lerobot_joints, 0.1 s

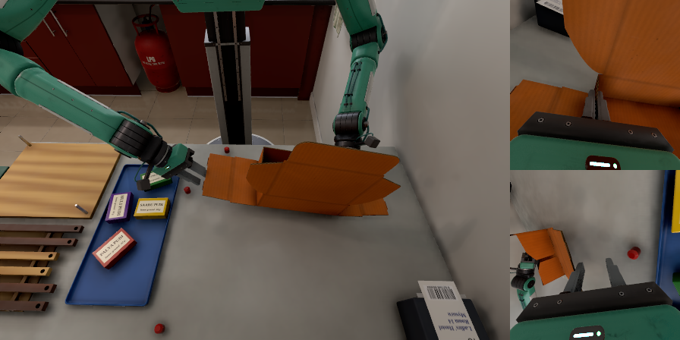R joints 52 44 -93 102 -100 33 -126, 482 -83 58, 6 64 -76, -9 -76 -65, 42. L joints -6 38 -22 102 5 -23 45, 566 310 49, 85 -19 -49, -10 -97 20, 2. Torso joints 787. Base. Camera 868 49 619, -58 4 -81, 6 100 0
{"right_j1.pos": 52.3, "right_j2.pos": 44.5, "right_j3.pos": -92.5, "right_j4.pos": 101.7, "right_j5.pos": -99.8, "right_j6.pos": 32.5, "right_j7.pos": -125.7, "right_grip.pos": 38, "left_j1.pos": -6.2, "left_j2.pos": 38.1, "left_j3.pos": -21.7, "left_j4.pos": 101.7, "left_j5.pos": 4.9, "left_j6.pos": -22.8, "left_j7.pos": 44.8, "left_grip.pos": 2, "t1.pos": 787.0, "forward.pos": 0.0, "left.pos": 0.0, "turn_left.pos": 0.0}

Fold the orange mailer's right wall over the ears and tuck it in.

{"right_j1.pos": 52.2, "right_j2.pos": 43.7, "right_j3.pos": -92.5, "right_j4.pos": 101.4, "right_j5.pos": -100.7, "right_j6.pos": 32.5, "right_j7.pos": -124.7, "right_grip.pos": 38, "left_j1.pos": -6.7, "left_j2.pos": 35.2, "left_j3.pos": -21.1, "left_j4.pos": 101.5, "left_j5.pos": -0.5, "left_j6.pos": -25.0, "left_j7.pos": 42.4, "left_grip.pos": 0, "t1.pos": 786.4, "forward.pos": -0.1, "left.pos": 0.1, "turn_left.pos": 0.0}
